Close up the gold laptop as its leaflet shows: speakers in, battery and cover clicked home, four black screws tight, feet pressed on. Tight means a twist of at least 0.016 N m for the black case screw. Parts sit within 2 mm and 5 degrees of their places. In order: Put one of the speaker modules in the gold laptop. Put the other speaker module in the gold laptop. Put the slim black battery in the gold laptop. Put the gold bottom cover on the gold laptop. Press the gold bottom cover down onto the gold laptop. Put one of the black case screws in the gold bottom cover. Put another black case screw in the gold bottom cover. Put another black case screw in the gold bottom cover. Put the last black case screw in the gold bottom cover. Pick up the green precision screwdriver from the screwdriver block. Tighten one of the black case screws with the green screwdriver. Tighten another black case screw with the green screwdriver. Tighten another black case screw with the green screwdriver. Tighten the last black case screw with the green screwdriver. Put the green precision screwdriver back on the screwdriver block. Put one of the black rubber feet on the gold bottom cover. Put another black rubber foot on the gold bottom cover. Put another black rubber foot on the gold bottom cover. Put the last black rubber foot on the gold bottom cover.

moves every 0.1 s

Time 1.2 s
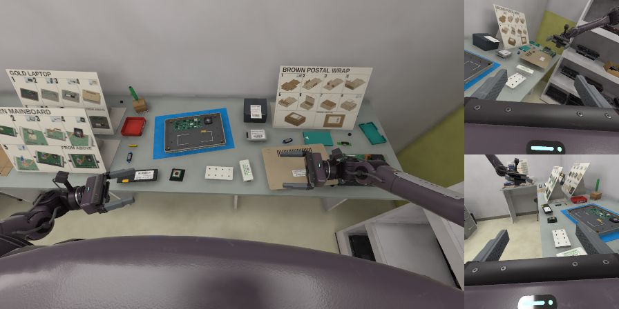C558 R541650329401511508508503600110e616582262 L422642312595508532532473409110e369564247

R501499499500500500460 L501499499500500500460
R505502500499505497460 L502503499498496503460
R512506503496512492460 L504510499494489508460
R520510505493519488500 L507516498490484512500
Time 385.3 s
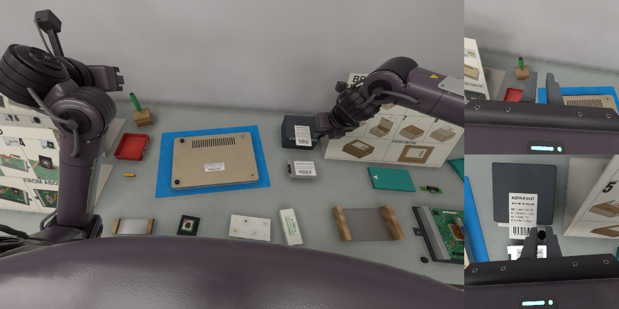C558 R569633353498595531600500505012e617547275 L427579355500562578600500500014e412613269

R447499511500494500500
R447499511501493500500
R446499509501493500500
R447499509500494500500
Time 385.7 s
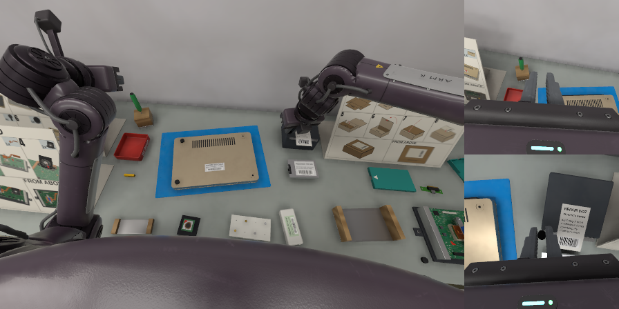C558 R545633358496595531599500515012e605547289 L427579355500562578600500500014e412613269

R447499510500493500500
R448500511500493500500e460500526
R448504510500493500500e459502522
R451509509501494501500e460506520
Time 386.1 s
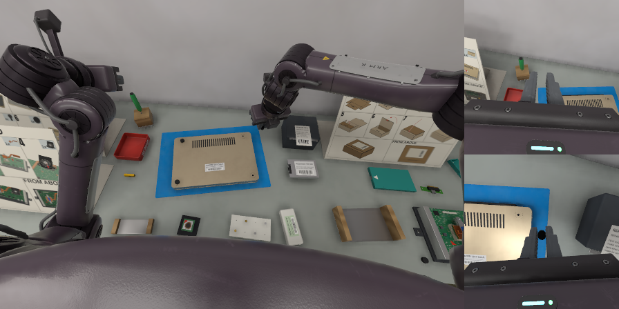C558 R522634363492595530597500525012e588547300 L427579355500562578600500500014e412612269

R460519507501494501500
R471525505501495500500
R482522503500496500500
R491514501500497501500
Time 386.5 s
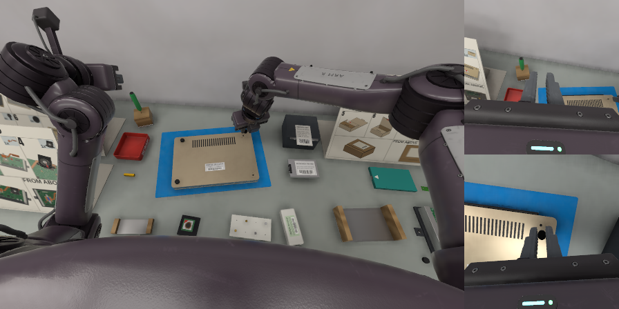C558 R510643366490595529595500532012e575552305 L427579355500562578600500500014e412612269

R497506499
hold
R501499499
hold
R500500499
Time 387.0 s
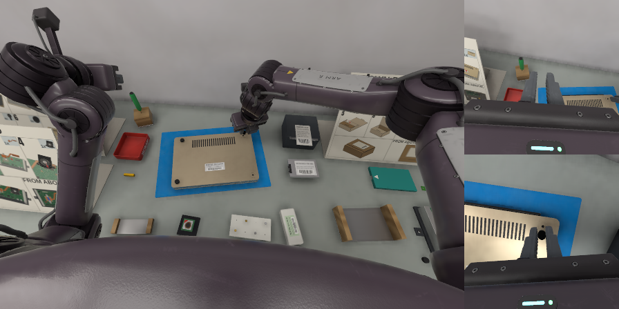C558 R509644366489595530595500532012e574553305 L427578355500562578600500500014e412612269

R500505501
R500511504
R499514505
R499513504
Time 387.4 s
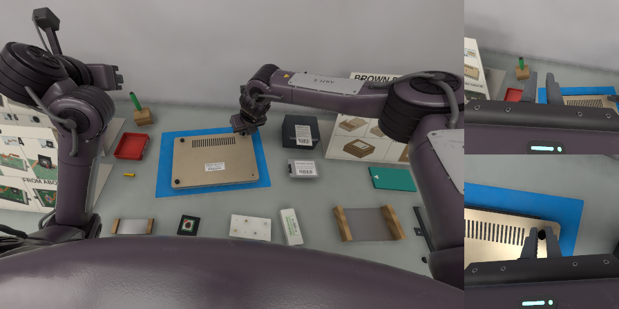C558 R509649368489595529595500532012e572556305 L427579355500562578600500500014e412612269

R500507502
R501501500501500500500
hold
hold
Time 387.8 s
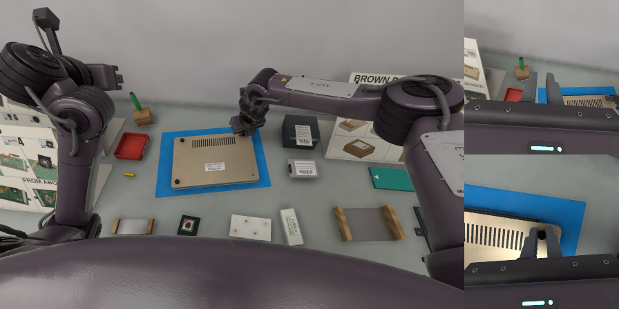C558 R509651369490595530595500533013e571557305 L427578355500562578600500500014e412612269

hold
hold
R500499499
R501499499
R502499498
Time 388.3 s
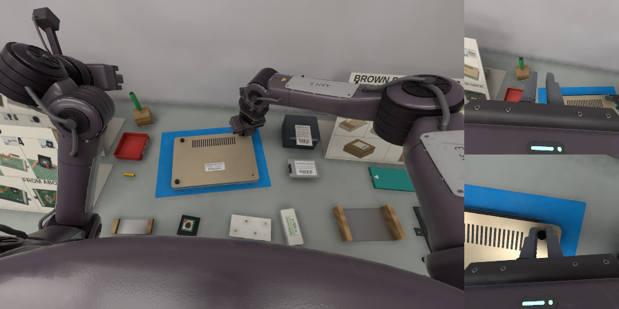C558 R509651369490595530595500533014e571557305 L427579355500562578600500500014e412612269

hold
R501499499
hold
hold
R501500499
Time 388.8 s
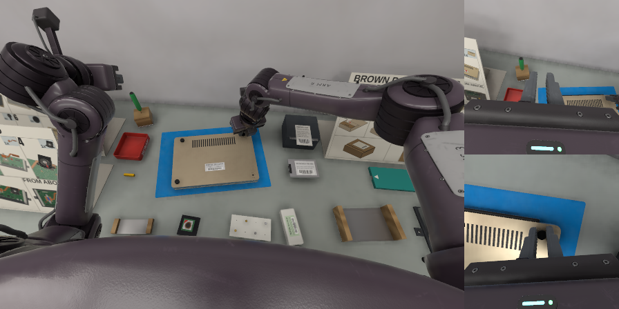C558 R509651369490595530595500533014e571557305 L427579355500562578600500500014e412612269

R501501499
R501504498
R501506498
R501506499
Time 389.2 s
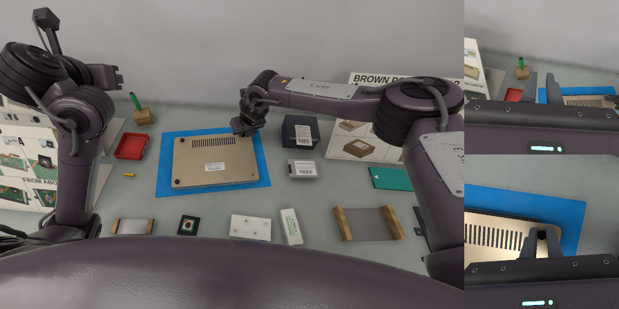C558 R509652369489595530595500532014e571557306 L427578355500562578600500500014e412612270

R501508499
R501509499
hold
hold
hold
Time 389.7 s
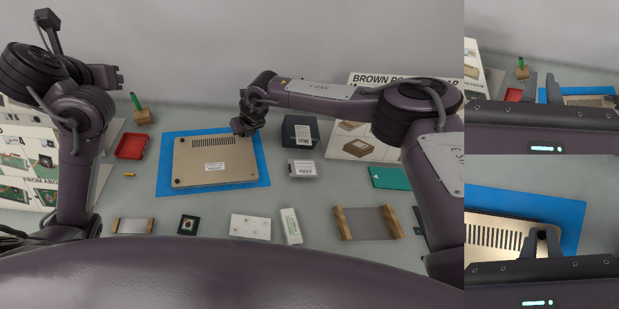C558 R509652370489595531595500533014e570558306 L427579356500562578600500500014e412612270

hold
R501503499
R501499499
R501498499
hold
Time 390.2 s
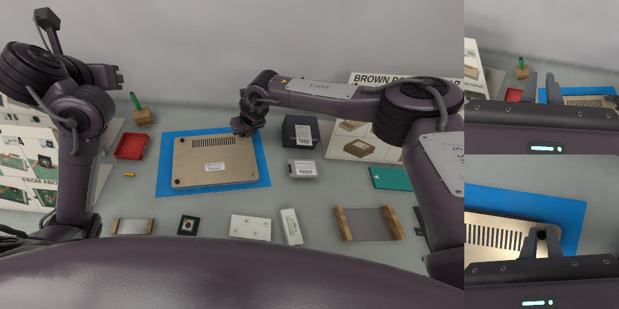C558 R509652369490595530595500533014e571557305 L427579355500562578600500500014e412612269

hold
hold
hold
R501498499500500500511
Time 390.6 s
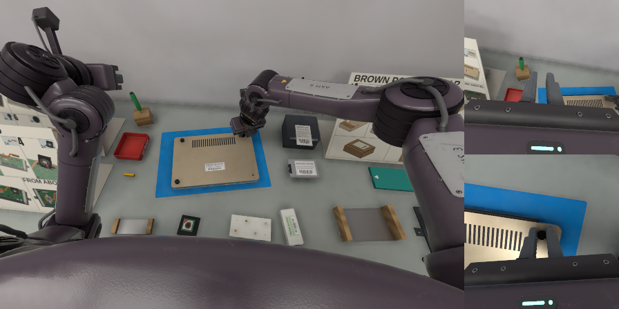C558 R509652369489595530595500533014e571557305 L427578355500562578600500500014e412612269

hold
hold
hold
R501497497
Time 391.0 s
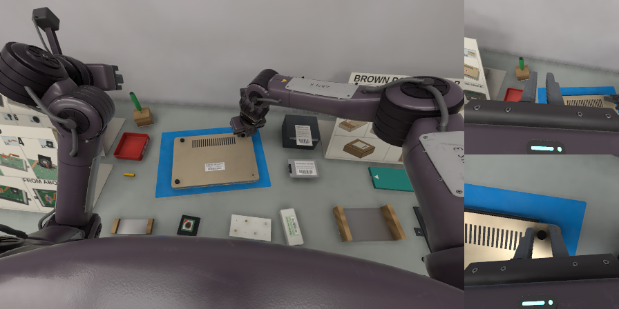C558 R509652369490595530595500533025e571557305 L427578355500562578600500500014e412612269

R502486494
R503475492
R503481493
hold
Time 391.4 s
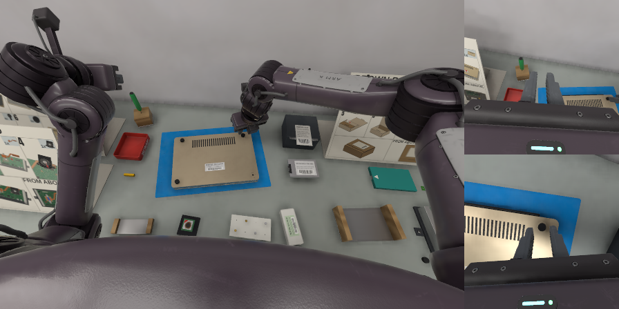C558 R510644366490595530595500533025e574553305 L427578355500562578600500500014e412612269

hold
hold
hold
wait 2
R502499498
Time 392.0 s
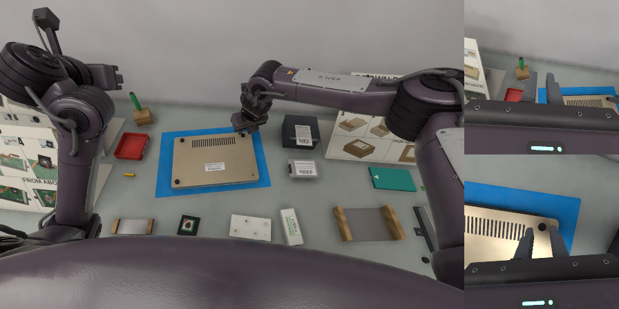C558 R510645366490595530595500533025e574553305 L427578355500562578600500500014e412612269

hold
hold
hold
R509487496499507501500
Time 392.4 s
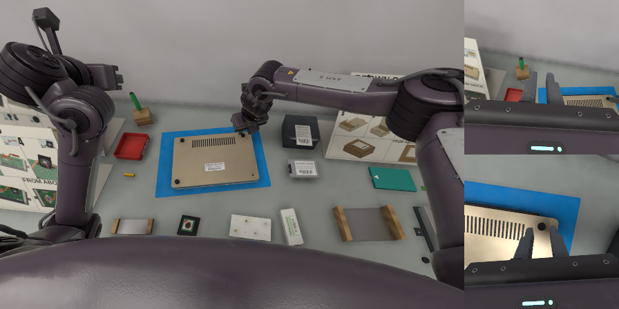C558 R510644366490595529595500531025e574553305 L427579355500562578600500500014e412612269

R519476493498515502500
R530473489499521504500
R539476484499525505500
R546483482499526506500
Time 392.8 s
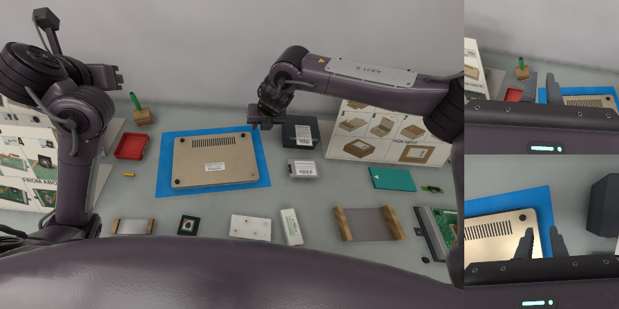C558 R524633361494595531600507498025e586550301 L427578355500562578600500500014e412612269

R549492481500525506500
R550497481500525506500e539499475
R549496481500525506500 Le501498501
R549495481500525505500
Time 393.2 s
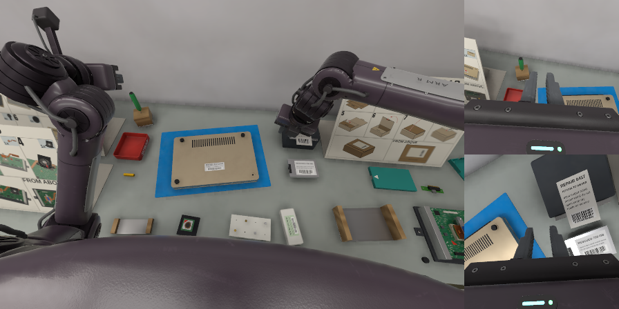C558 R546631353497594533590517460025e604550289 L427579355500562578600500500014e411612269

R550496480501525505500
R550497480501525506500
R549496481500524506500
R549496481500524505500
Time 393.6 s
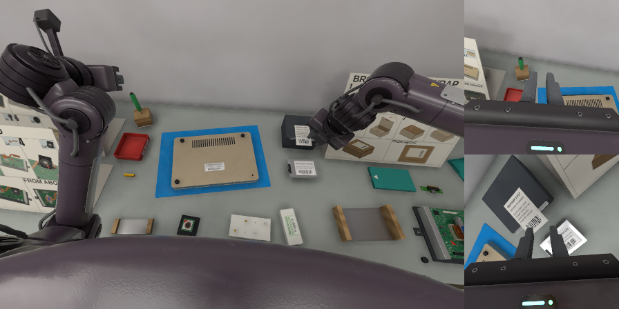C558 R568630344502594534567524430025e618550273 L427579355500562578600500500014e411612269

R549496481501525505500
R545497482501523505500
R539497484500520505500
R530497488500515504500
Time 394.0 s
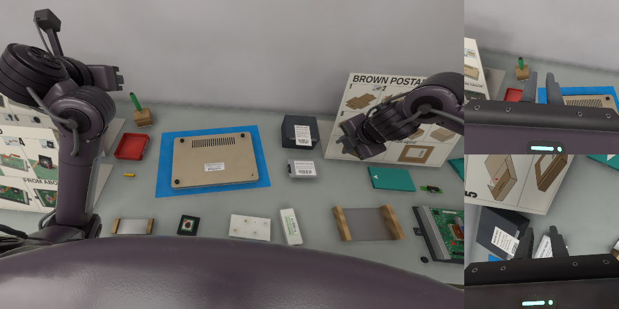C558 R587629337506594534538529412025e626551256 L427579356500562578600500500014e411612270

R519498492500510502500
R509499496500505500500
R502499498
hold
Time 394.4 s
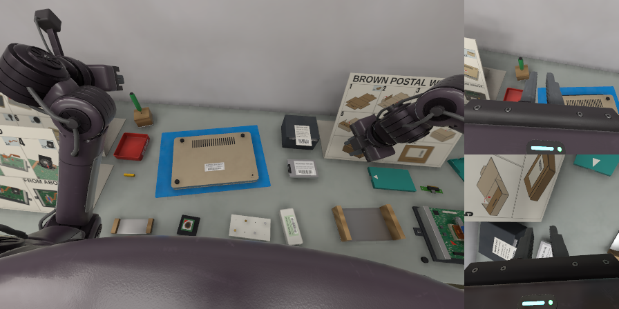C558 R591628336507594533532530410025e627551252 L427579356500562578600500500014e411612270

R499499499500500500500
hold
R499496499e499495503 L499496499e502497501
R499491499e499490503 L499491499e502492501
R499485499e499486502 L499486499e502486501
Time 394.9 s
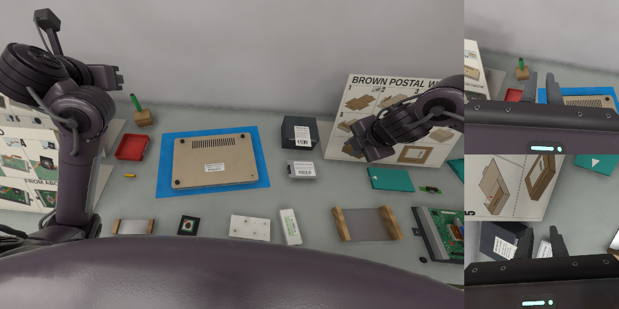C558 R591628336507594533532530410025e627550252 L426579356500562578600500500014e411612270

R499480499e499482502 L500481498e501482501
R500476499e499479502 L500476498e499478503
R500473499e500479502 L499474499e498477505
R499476499e499480502 L499477499e500479504
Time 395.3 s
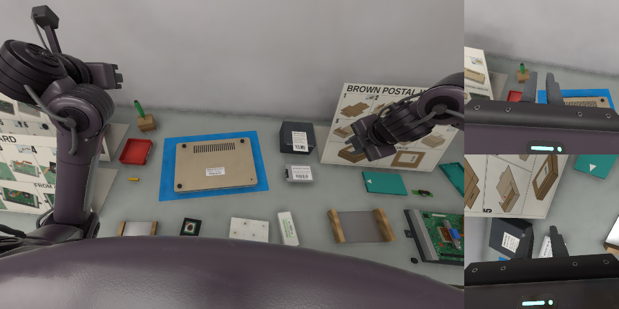C558 R591627336507594533532530410025e627550252 L426577356500562578600500500014e410611271

R499480499e499481502 L499479499e502481502
R499481499e499481503 L500481499e503481500
R500479499e499479502 L500479499e502480501
R500479499e499479502 L499480498e502480501
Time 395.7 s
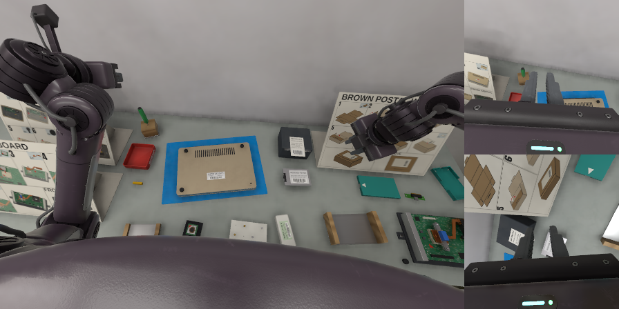C558 R591627336507594533532530410025e627550252 L427577356500562578600500500014e410611271

R499479499e499480502 L499480498e501480501
R499479499e499481503 L499479499e501480502
R499479499e499481502 L499479499e502480502
R499480499e499480502 L499480499e502480501
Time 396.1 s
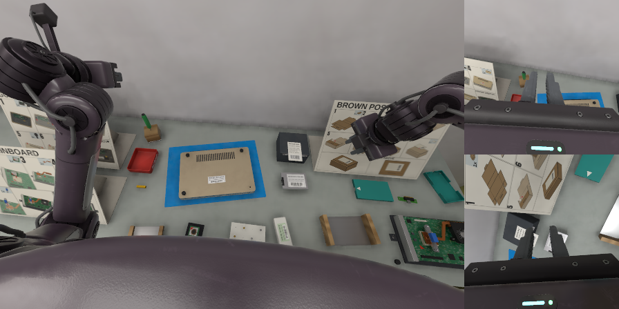C558 R591627336507594533532530410025e627550252 L426577355500562578600500500014e410611271

R499479499e499479502 L500479499e502480501
R500478499e499479502 L500479498e502480501
R500480498e499480502 L499480498e502481501
R499480499e499481502 L499480499e502481501
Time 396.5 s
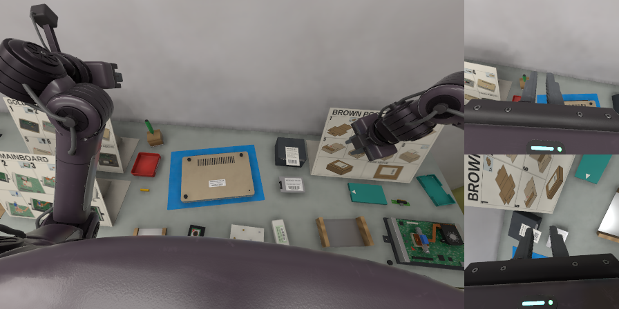C558 R591627336507594533532530410025e627550252 L426577355500562578600500500014e410611270

R499480499e499481503 L499481499e503481501
R499484499e499481503 L499485499e504483498
R499489499e499486503 L499490499e505488498
Re499494503 L500495498e504494500
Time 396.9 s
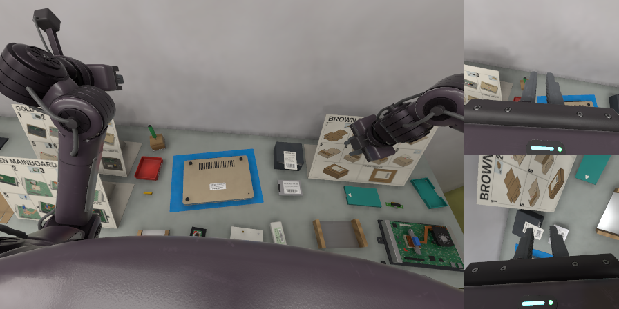C558 R591628336507594533532530410025e627550252 L426579356500562578600500500014e412612269

hold
hold
hold
hold
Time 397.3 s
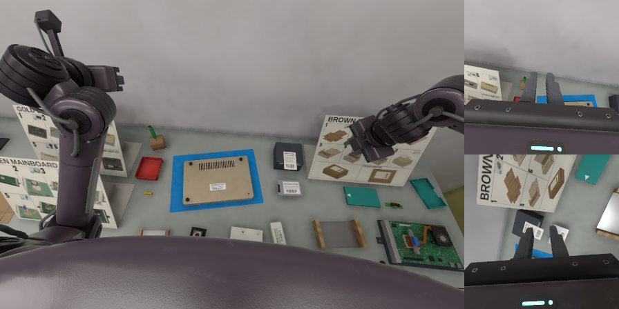C558 R591629336507594533532530410025e627550252 L427579355500562578600500500014e411612269

R507509486499500499503
R514521473498501498500
R518528465497501498500
R520531462497500497500
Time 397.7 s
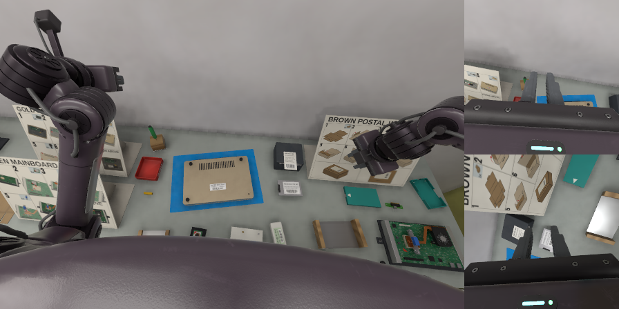C558 R596637326509595530531526409028e628551245 L427579355500562578600500500014e412612269

R521532461497500497500
R521532461496501498500
R520532462496501497500
R520532461496500497500
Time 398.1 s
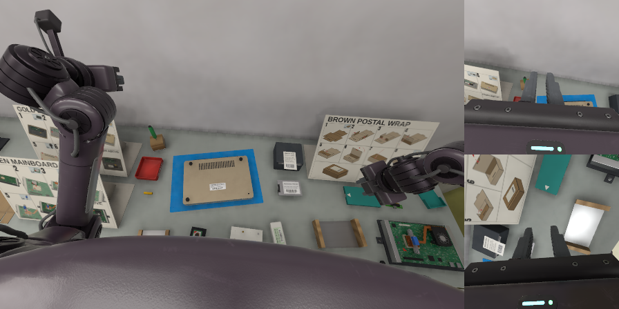C558 R606652310514596525532519407028e629552234 L427579356500562578600500500014e411612269

R520532461497500497500
R521532461497501497500 L499499499
R520532461497501497500
R520532461497501497500
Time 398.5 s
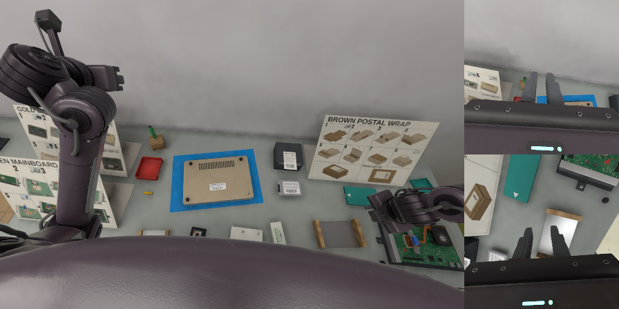C558 R615667293518596519532513406028e629551227 L427579356500562578600500500014e411612270

R521532461496501497500
R521532461496500497500
R520531462497500498500
R520531462497501497500
